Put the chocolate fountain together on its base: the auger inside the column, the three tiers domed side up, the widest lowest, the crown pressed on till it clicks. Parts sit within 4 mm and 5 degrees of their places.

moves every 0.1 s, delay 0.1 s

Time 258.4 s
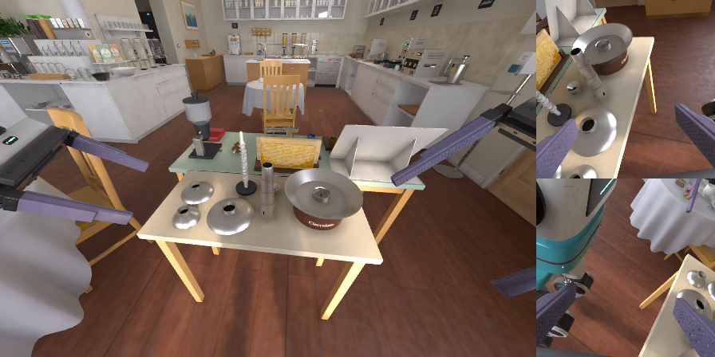C538 R547545286427567491469478592128e632549247 L433559319571566526526510404128e367560245 E491538

hold
R500497500 L500497500
R500490500e500490500 L500490500e500491500
R500482500e500482500 L500482500e500482500
R500478500e500478500 L500478500e500478500
R500479500e500479500 L500479500e500479500
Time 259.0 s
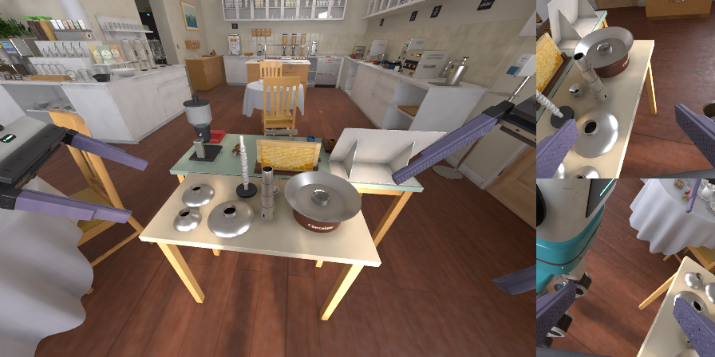C538 R547544286427567491469478592128e632548247 L433558319571566526526510404128e367560245 E491538

R500483500e500483499 L500483500e500481498
R500492500 L500491500e500489499
R500498500
hold
hold
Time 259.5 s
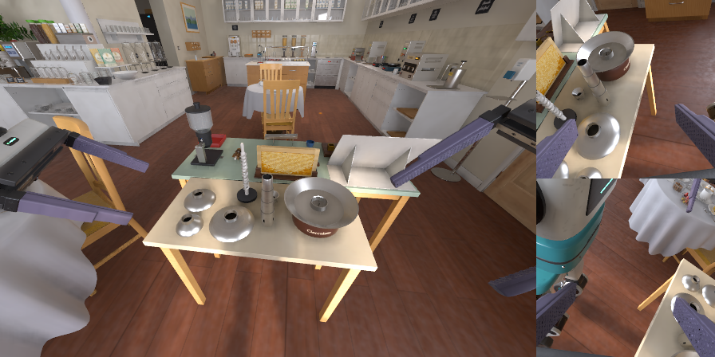C538 R547545286427567491469478592128e632549247 L433559319571566526526510404128e367560245 E491538

hold
hold
B501500495
B502500485
B503500471
R501500500 L502500500 B505500458
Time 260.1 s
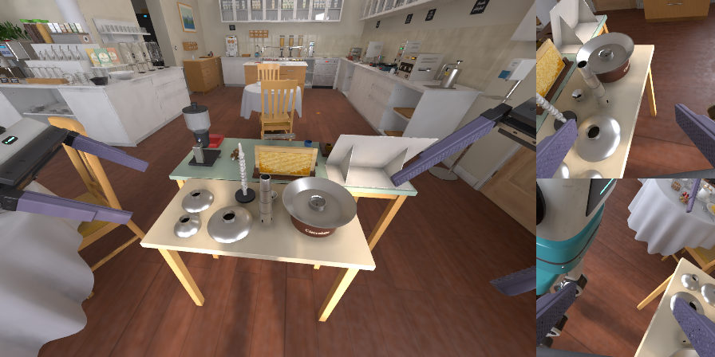C538 R547545286427567491469478592128e633549245 L433559319571566526526510404128e368560247 E491538

B507500447
R501500500 L501501501 B508499438
B508499432
B508499429
B508500428
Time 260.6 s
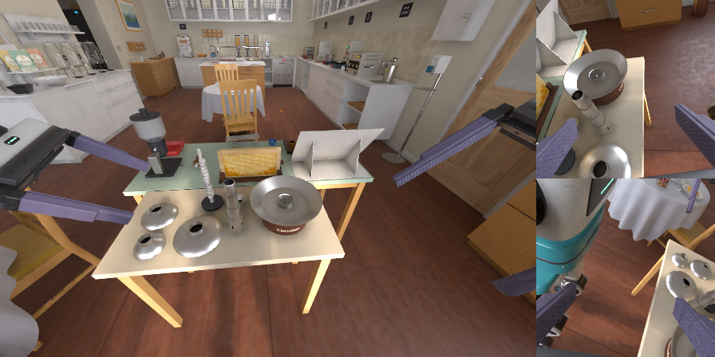C538 R547545285427567491469478592128e633549244 L433559319571566526525510404128e368560249 E491538

L500499500 B508500430
B508500434
B507499441
B506499451
B505500463
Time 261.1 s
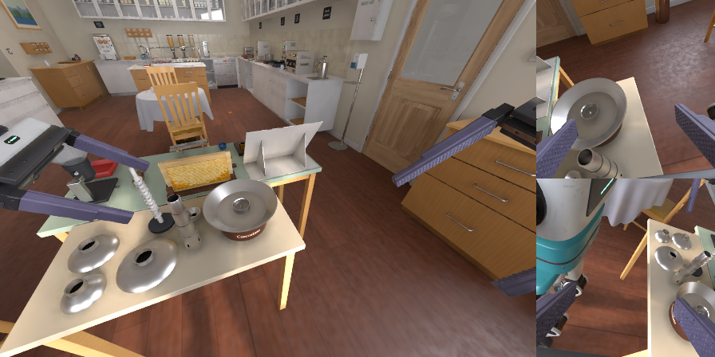C538 R547545285426567491469478592128e633549245 L433559319571566526525510404128e368560247 E491538

R499500500 L499500499 B503500475
B501500488
L499500499
hold
R499500500 L499500500
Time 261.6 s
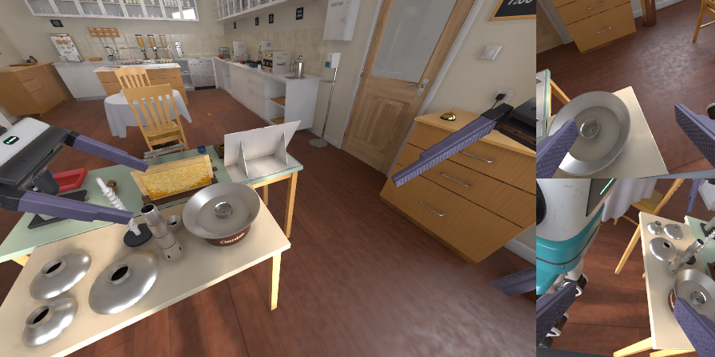C538 R547545285427567491469478592128e632549247 L433559319571566526526510404128e367560245 E491538

hold
hold
hold
E514501
E541504
E574507
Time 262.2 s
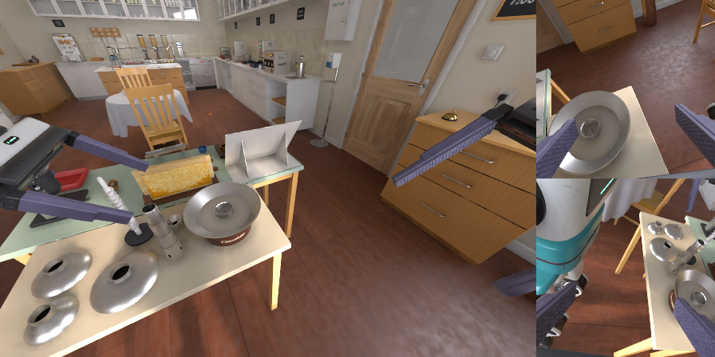C538 R549545284426567493472478593128e633549243 L436559321571566524523510403128e368560248 E493538

E602510
E617511
E615511
E595509
E562506
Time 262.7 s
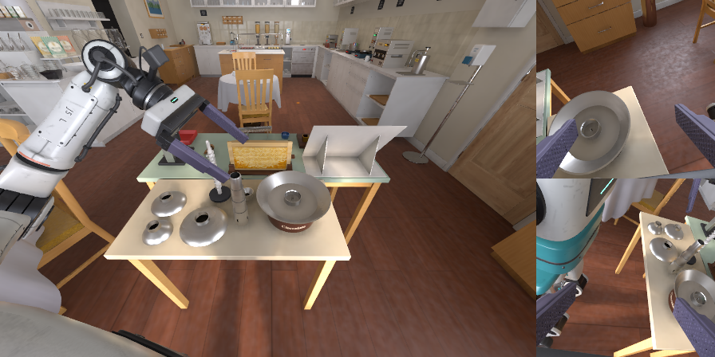C541 R569544248434567533525478594128e619548170 L492558340573566483468510406128e397559314 E525541

hold
hold
hold
hold
hold
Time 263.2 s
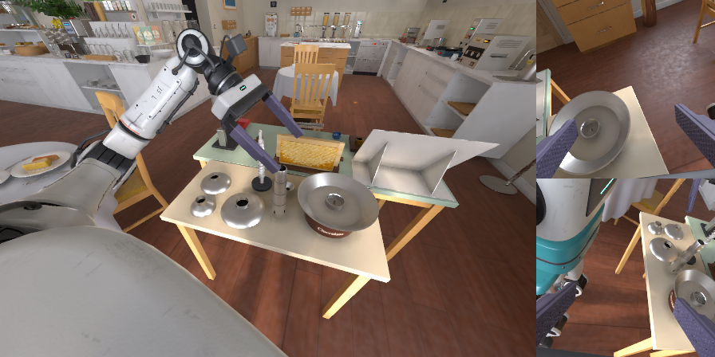C542 R571544237440567543540478589128e608547151 L510558339570566471454510412128e411559328 E534542

hold
L499501504500497500460
L498502510499492501460
L496503516498488502460
L495505520498485502460
L494506522498483502460
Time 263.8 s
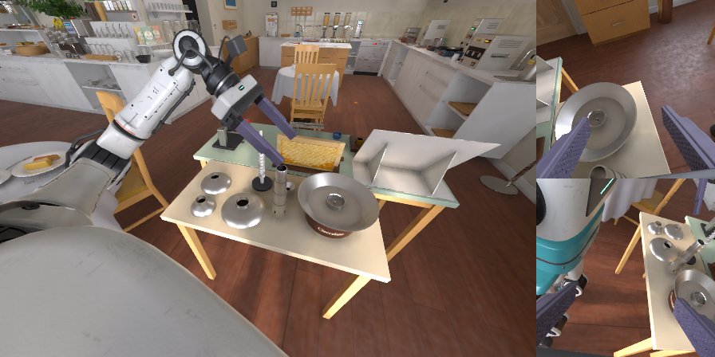C542 R571544237440567543540478589128e608547151 L508559345572567482469507405088e407558327 E534542

L493505524498482502462
L494504524498482503500
L494505523498482503500
L493506524498482502500
L493506523498482502500
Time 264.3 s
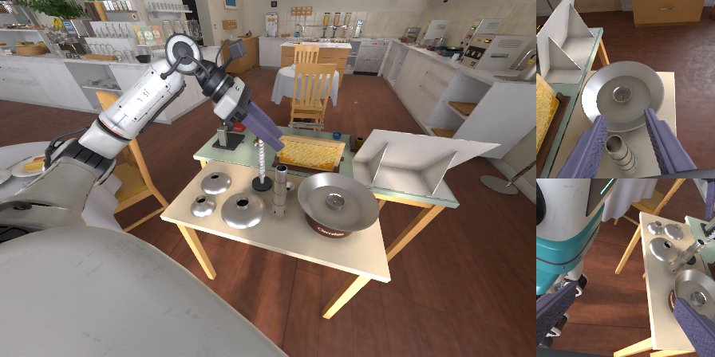C542 R571544237440567543540478589128e608547151 L505562358571570504503502400050e402555324 E534542

L492505523498482503500
L493504523498482502500
L493505523498482502500
L492506523498482503500
L491505523498482503500
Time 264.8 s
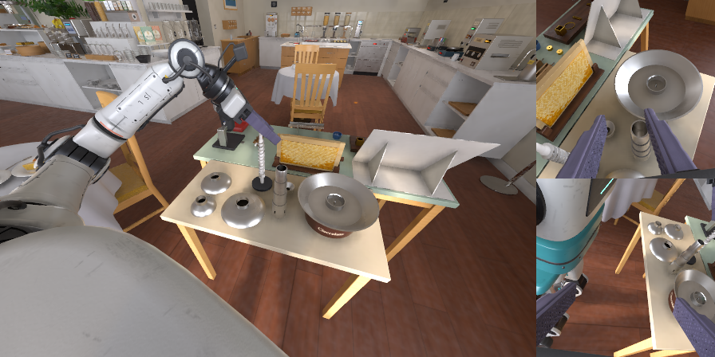C542 R571544237440567543540478589128e608547151 L501565371563574524537499407050e402554324 E534542

L491506523498482502500
L492505523498482502500
L492505522498482503500
L491505522498482503500
L491506522498482502500
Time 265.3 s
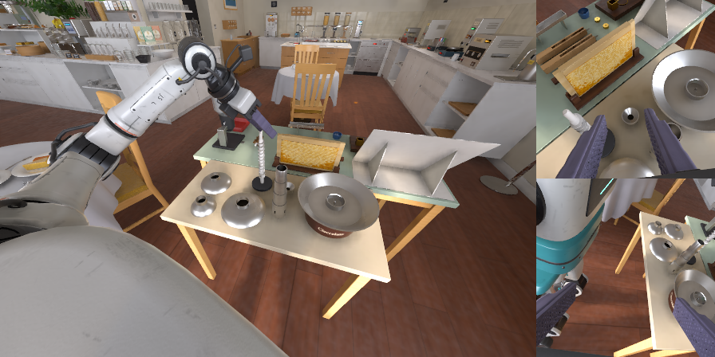C542 R571544237440567543540478589128e608547151 L496568384548578540566497425050e406554327 E534542

L491505522498482502500
L491505522498482503500
L491505521498482503500
L490505520498482503500
L490505519499483503500
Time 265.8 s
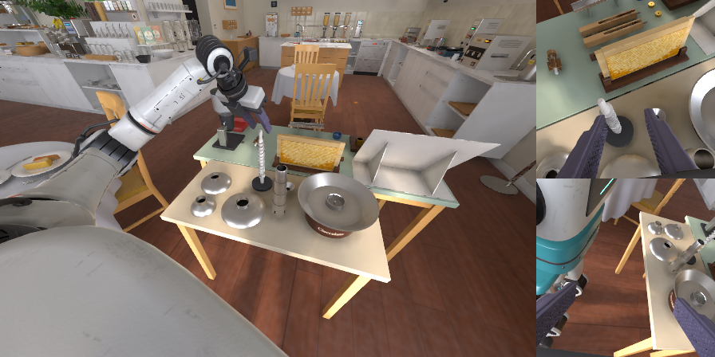C542 R571544237440567543540478589128e608547151 L491571396528582549588498452050e415554331 E534542

L492505518499485502500
L494503514499488501500
L496502509499492501500
L498501504
hold
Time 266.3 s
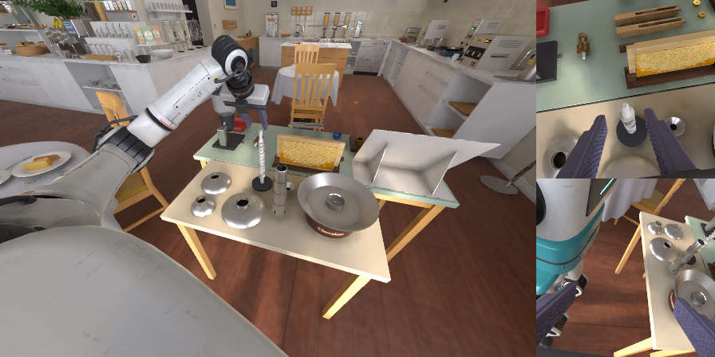C542 R571544237440567543540478589128e608547151 L488573402517584552595500470050e421553333 E534542

hold
hold
L502508505
L504517510
L505524514
L505526516
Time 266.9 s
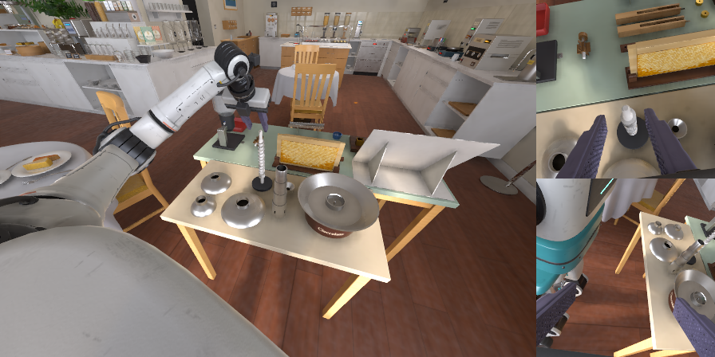C542 R571544237440567543540478589128e608547151 L489578405517584552595500469050e422555333 E534542

L504522514
L503516509
L502509504
hold
hold
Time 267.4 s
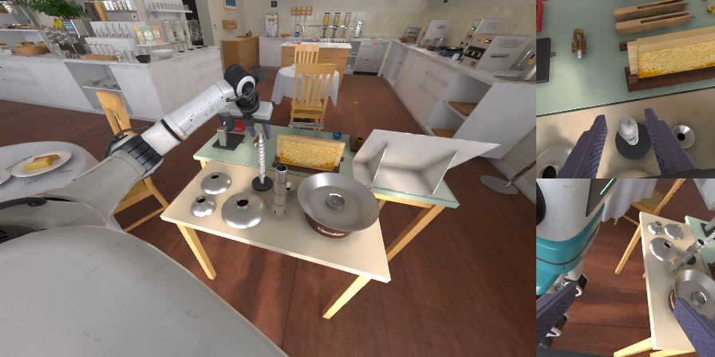C542 R571544237440567543540478589128e608547151 L491587411517584552595500469050e424558333 E534542

L500499500500499500460
L500500500500499500460
L500500500500500500460
hold
hold
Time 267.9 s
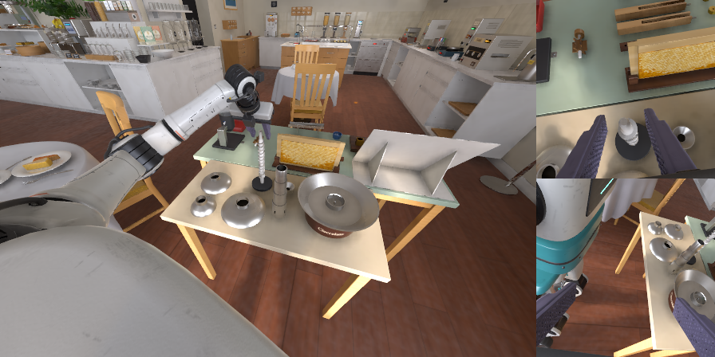C542 R571544237440567543540478589128e608547151 L491587411516584552595500470047e424558333 E534542

L500500500500500500464
hold
hold
hold
hold
hold
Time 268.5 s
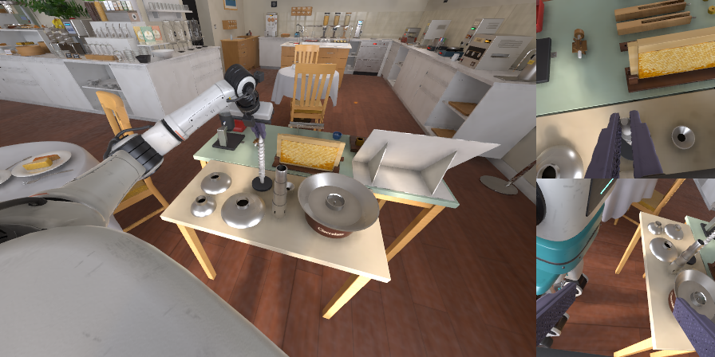C542 R571544237440567543540478589128e608547151 L491587411516584552595500470012e424558333 E534542

hold
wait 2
L500491500
L500481500
L504473498500502500500
L509470494500505500500
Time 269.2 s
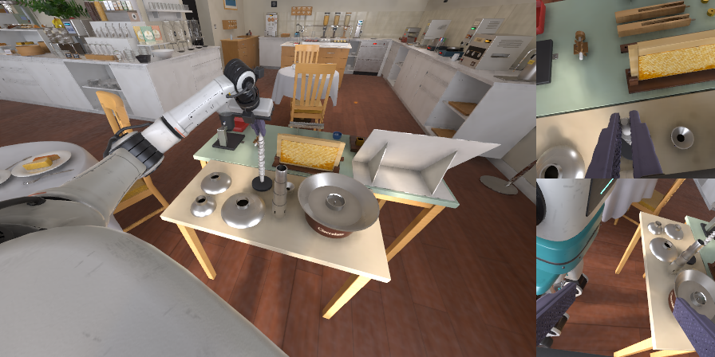C542 R571544237440567543540478589128e608547151 L491581410517584552595500470012e425555334 E534542

L520471486500507500500
L532473478501508500500
L538475475501508500500
L539476474500509500500
L538477473499509500500
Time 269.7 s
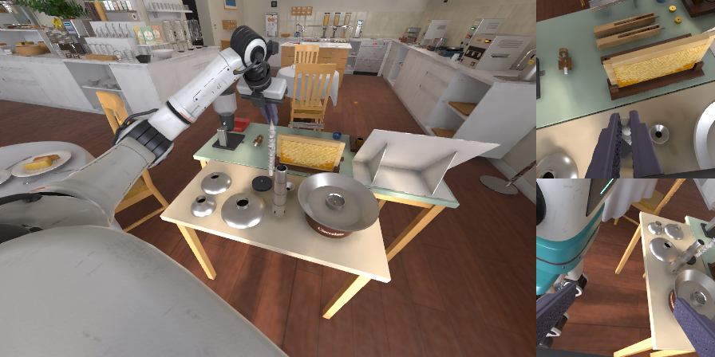C542 R571544237440567543540478589128e608547151 L506566400524584549590500457012e435549337 E534542

L538477473500509500500
L539478473500509500500
L540481472500509499500
L541485471500509499500
L541490471500509500500
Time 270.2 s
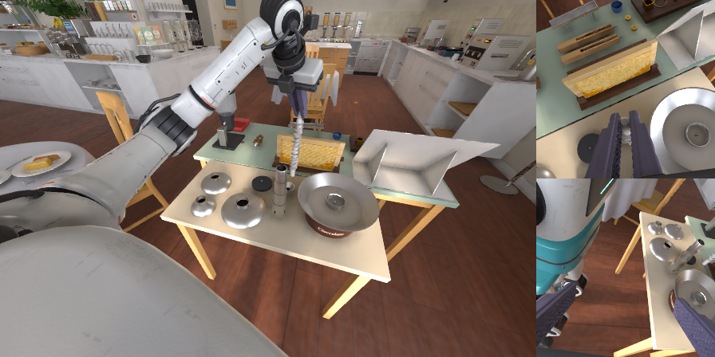C542 R571544237440567543540478589128e608547151 L527555385532584544581500442012e450543338 E534542

L542495471500509500500
L543500470500509499500e529501495
L542502470500509499500
L541504471500508500500
L535510475500507500500
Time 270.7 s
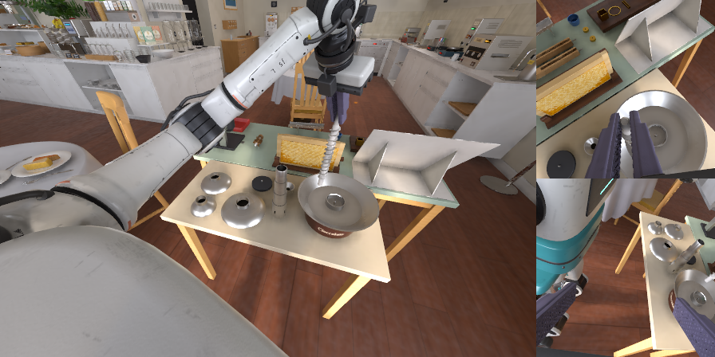C542 R571544237440567543540478589128e608547151 L550554368539584538570500429012e466542335 E534542

L527517481500506500500
L514519490
L505516497500501499500
L500509499
hold
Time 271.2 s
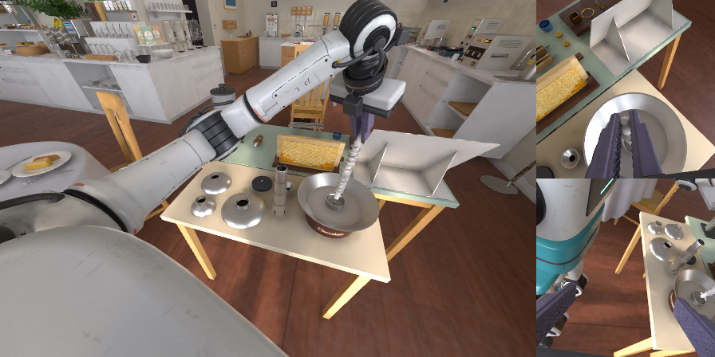C542 R571544237440567543540478589128e608547151 L560562361542584536565500424012e469546333 E534542

L500500500
hold
hold
L499503500
L499507500
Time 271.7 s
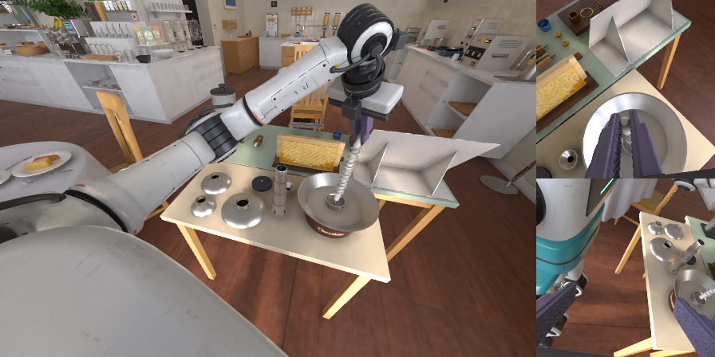C542 R571544237440567543540478589128e608547151 L560562361542584536565500424012e469547333 E534542

L499509501
L500508500
L500508500
L500508500
L500508500
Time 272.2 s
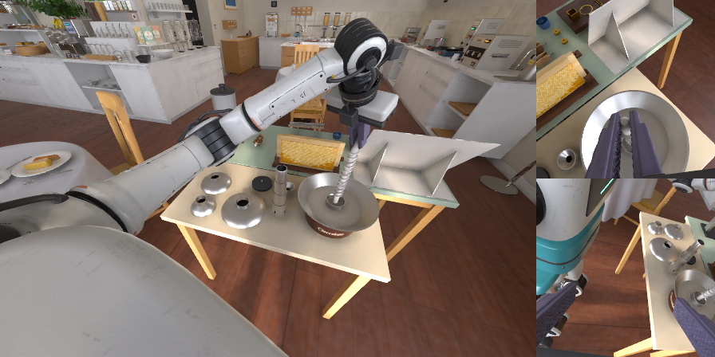C542 R571544237440567543540478589128e608548151 L560567361542584536565500424012e467550334 E534542

L500507500
L500504500
hold
L500502500
hold
L500502500500500501513
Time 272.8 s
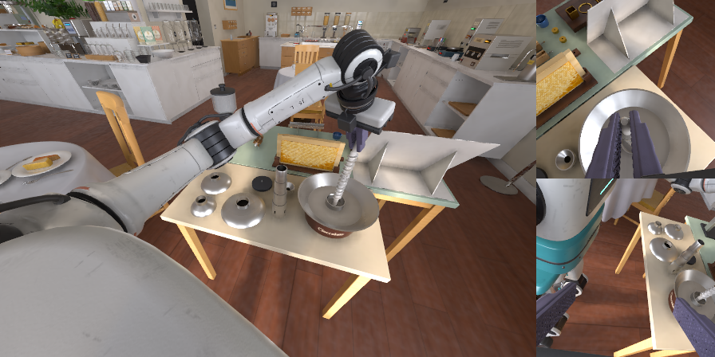C542 R571544237440567543540478589128e608548151 L560569361542584536565500424012e467551334 E534542

hold
hold
hold
hold
hold
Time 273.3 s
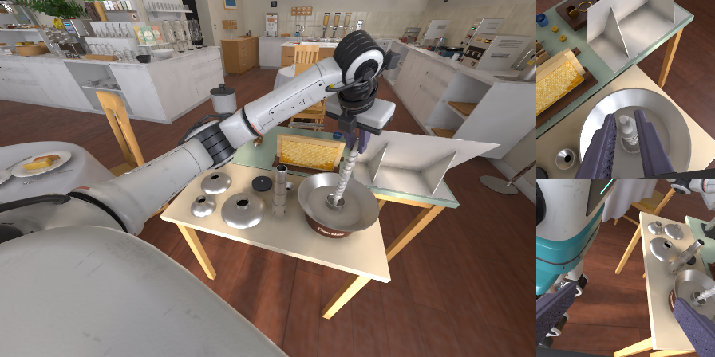C542 R571544237440567543540478589128e608547151 L560570361541584536565500424025e467551333 E534542

L499498500500500500540
L496491497500500500540
L491483492500500500535
L481478486
L471479481500498500500
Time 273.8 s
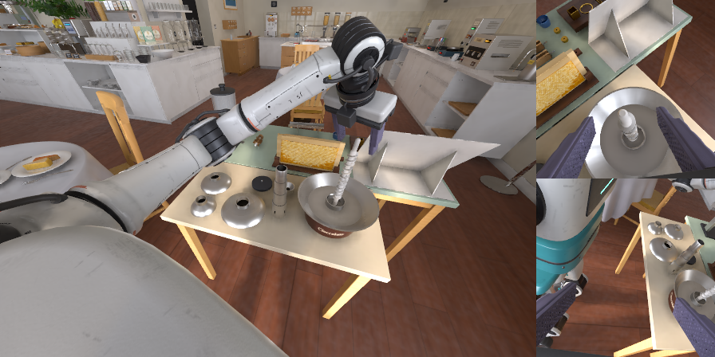C542 R571544237440567543540478589128e608547151 L555563358541584536565500424080e465548335 E534542

L464493479500496500500e470492508
L460511479499495500500e456489509
L458523480499494500500e453497506
L458528481499494501500e459507502
L459531484499494501500
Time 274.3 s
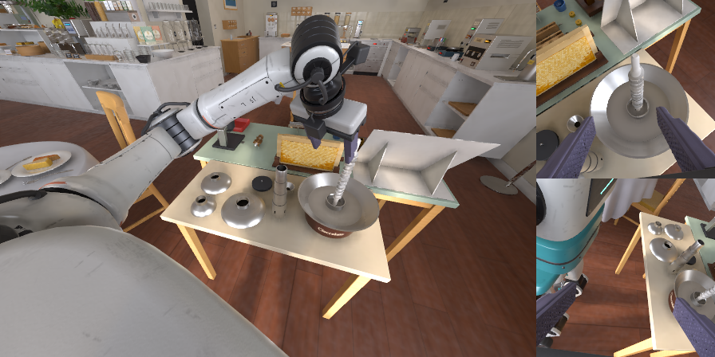C542 R571543237440567543540478589128e608547151 L534568347538583540572500431080e444547338 E534542

L460533489499494501500
L460535495499494501500
L462536500499493501500
L465538507499493501500
L468538512499494501500
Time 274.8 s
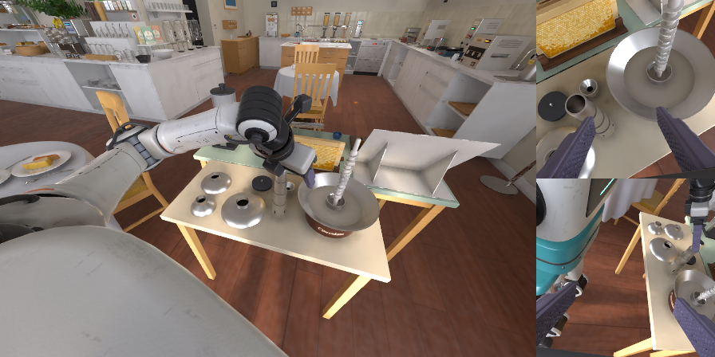C542 R571543237440567543540478589128e608547151 L513587346533584544580500440080e422555333 E534542

L471536516499494500500
L476533517500495500500
L482525514500497500500
L489516510500498500500
L495507505
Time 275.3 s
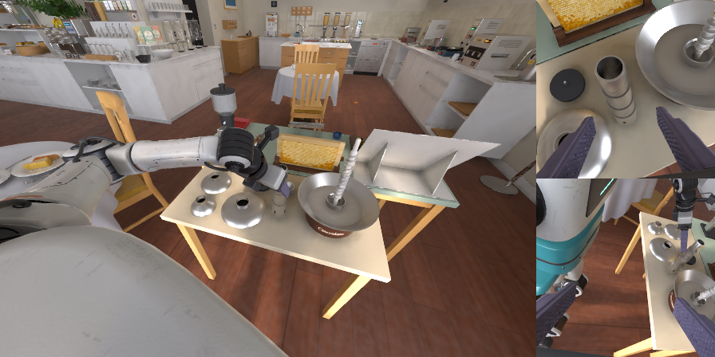C542 R571543237440567543540478589128e608547151 L501603353529584546585500447080e407557327 E534542

hold
L500500500
hold
L500501501
L503504505
L507508510
L510513516
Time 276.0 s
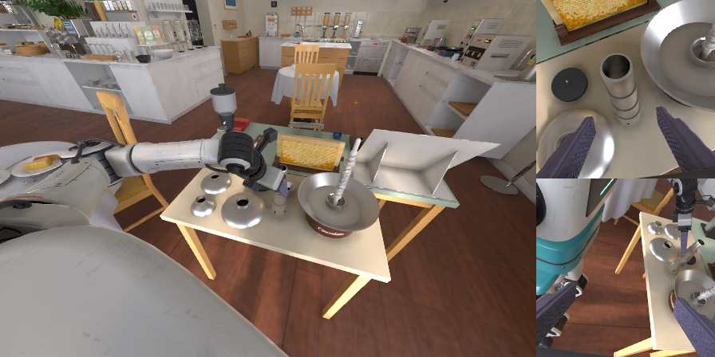C542 R571543237440567543540478589128e608547151 L502605356529584546585500447080e408559327 E534542

L512516520
L512516520
L512515519
L509512515
L506509510
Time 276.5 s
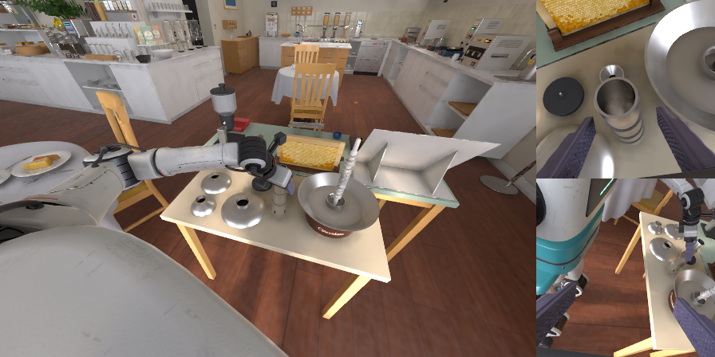C542 R571543237440567543540478589128e608547151 L508613366529584546585500447080e414563328 E534542

L503504506
hold
hold
L500499500500499500460
L500500500500499500460
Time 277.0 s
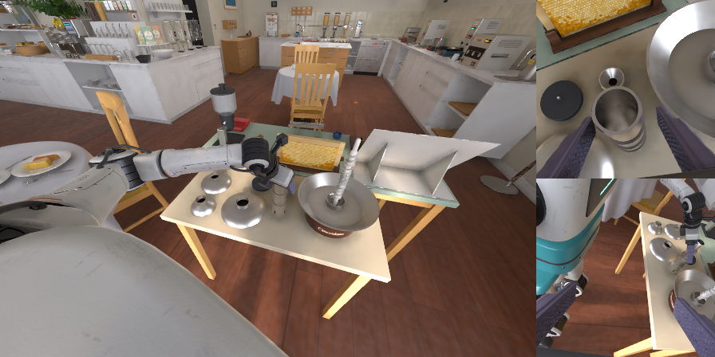C542 R571543237440567543540478589128e608547151 L509615368529584546585500447080e415564329 E534542

L500500500500500500460
L500500500500500500460
L500500500500500500460
L500500500500500500490
L500500500500500500490
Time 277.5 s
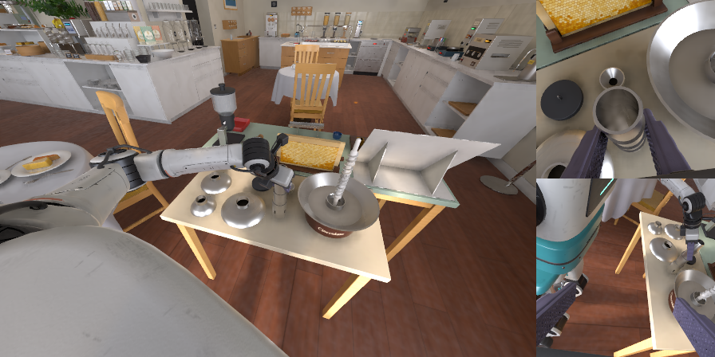C542 R571543237440567543540478589128e608547151 L509615368529584546585500448043e415564329 E534542

L500500500500500500490
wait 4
L500490500500501500500
L500477500e500487504
L501462500501502500500e499484505
L501452499501504500500e501484505
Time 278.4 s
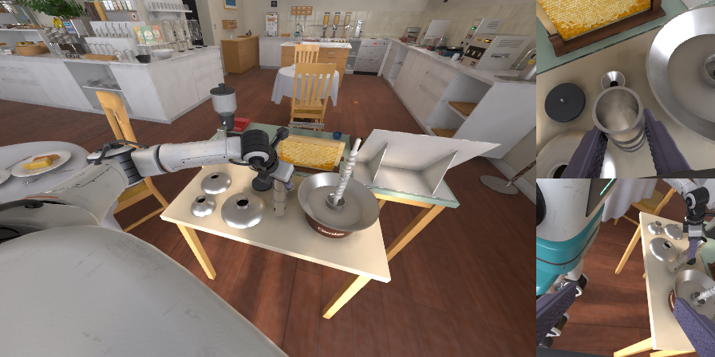C542 R571544237440567543540478589128e608547151 L509606367529584546584500446043e415560330 E534542

L502447499500505500500e503482506
L504446500500505500500e505482507
L509448499500505499500e512482508
L515449498501504499500
L520450498501504500500
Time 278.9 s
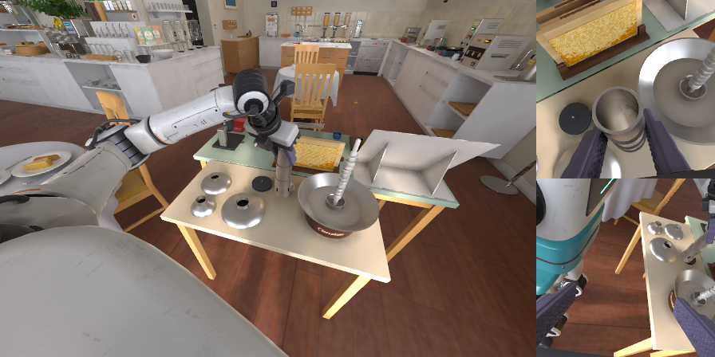C542 R571544237440567543540478589128e608548151 L513577367533584543579500438043e421550334 E534542

L525452497501505500500
L527452498501505499500
L526453498500504499500
L526453497500504499500
L526452497501505499500
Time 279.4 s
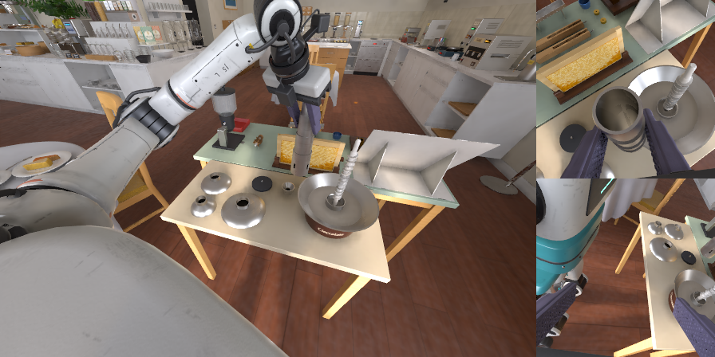C542 R571544237440567543540478589128e608548151 L527551365537584539573500432043e441538338 E534542

L526453497501505499500e526463497
L526453497501505499500e525461494
L524454497501504499500e526465491
L522459497501504500500e527472490
L517469498501503500500e521480491
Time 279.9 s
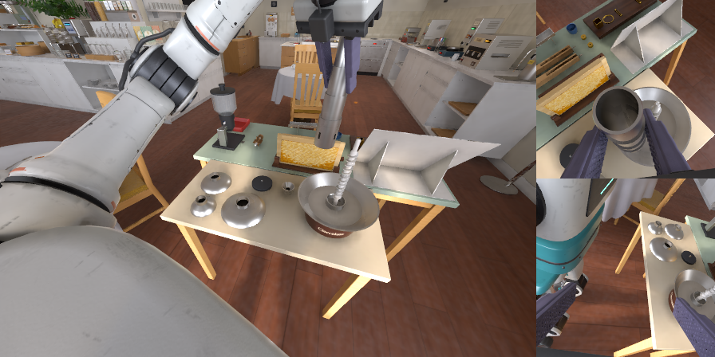C542 R571544237440567543540478589128e608547151 L541526363540585536566500425043e457518334 E534542

L511479499501502499500e512486493
L505490500
hold
hold
hold
L509499499
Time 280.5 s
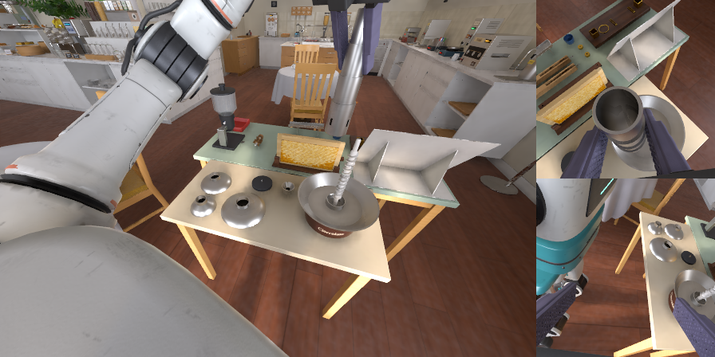C542 R571543237440567543540478589128e608547151 L544521363541584536565500424043e460514332 E534542

L519499498
L528499497
L530499497
L525499497
L518500498
